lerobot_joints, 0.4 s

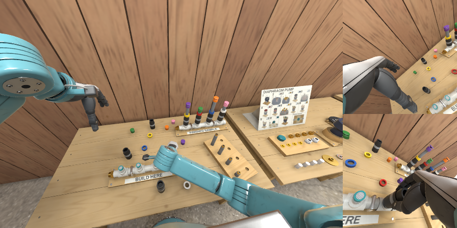R joints 25 8 -56 103 -16 -103 79, 410 -63 127, 1 0 -100, 88 -48 1, 30, tips 11 23 124, 21 67 125, 6 70 126. L joints 79 41 -52 127 59 -109 67, 441 173 439, 0 0 -100, -100 0 0, 96, tips 15 12 123, 21 -106 124, 4 -106 125. Torso joints 399. Base. Camera 123 -13 701, 72 -13 -68, -17 -98 0
{"right_j1.pos": 24.7, "right_j2.pos": 8.2, "right_j3.pos": -56.1, "right_j4.pos": 103.4, "right_j5.pos": -15.6, "right_j6.pos": -103.4, "right_j7.pos": 78.9, "right_grip.pos": 31, "right_thumb_x.pos": 10.7, "right_thumb_y.pos": 23.2, "right_thumb_z.pos": 124.1, "right_index_x.pos": 20.6, "right_index_y.pos": 66.9, "right_index_z.pos": 125.3, "right_middle_x.pos": 5.6, "right_middle_y.pos": 69.6, "right_middle_z.pos": 126.1, "left_j1.pos": 78.7, "left_j2.pos": 41.4, "left_j3.pos": -51.5, "left_j4.pos": 126.6, "left_j5.pos": 58.8, "left_j6.pos": -109.5, "left_j7.pos": 66.7, "left_grip.pos": 100, "left_thumb_x.pos": 15.2, "left_thumb_y.pos": 12.0, "left_thumb_z.pos": 123.1, "left_index_x.pos": 21.2, "left_index_y.pos": -105.7, "left_index_z.pos": 124.2, "left_middle_x.pos": 4.1, "left_middle_y.pos": -106.2, "left_middle_z.pos": 125.3, "t1.pos": 399.4, "forward.pos": 0.0, "left.pos": 0.0, "turn_left.pos": 0.0}

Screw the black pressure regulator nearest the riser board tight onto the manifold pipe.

{"right_j1.pos": 24.3, "right_j2.pos": 5.5, "right_j3.pos": -54.7, "right_j4.pos": 101.2, "right_j5.pos": -17.7, "right_j6.pos": -106.9, "right_j7.pos": 82.3, "right_grip.pos": 16, "right_thumb_x.pos": 29.6, "right_thumb_y.pos": 71.0, "right_thumb_z.pos": 99.8, "right_index_x.pos": 20.3, "right_index_y.pos": 37.3, "right_index_z.pos": 112.4, "right_middle_x.pos": 5.0, "right_middle_y.pos": 49.4, "right_middle_z.pos": 117.9, "left_j1.pos": 78.8, "left_j2.pos": 41.4, "left_j3.pos": -51.5, "left_j4.pos": 126.7, "left_j5.pos": 58.8, "left_j6.pos": -109.5, "left_j7.pos": 66.8, "left_grip.pos": 100, "left_thumb_x.pos": 15.2, "left_thumb_y.pos": 12.0, "left_thumb_z.pos": 123.1, "left_index_x.pos": 21.2, "left_index_y.pos": -105.7, "left_index_z.pos": 124.2, "left_middle_x.pos": 4.1, "left_middle_y.pos": -106.2, "left_middle_z.pos": 125.3, "t1.pos": 399.4, "forward.pos": -0.2, "left.pos": 0.0, "turn_left.pos": 0.0}
